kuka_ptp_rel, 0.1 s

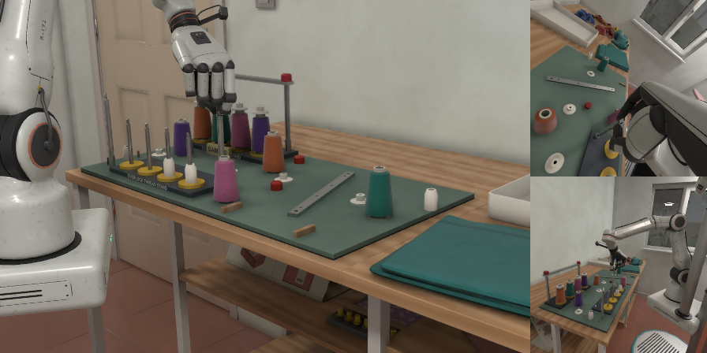R joints -56 13 99 -65 110 96, 416 317 170, 2 1 -100, 35 -94 -1, 0, tips 24 51 155, 26 80 156, 9 64 89, -15 61 79, -31 60 72. Torso joints 424. Base. Camera 281 -1173 466, 15 95 -28, 99 -17 -3

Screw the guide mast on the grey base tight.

PTP_REL {A1 1.90, A2 3.23, A3 -4.56, A4 0.37, A5 7.37, A6 3.83}
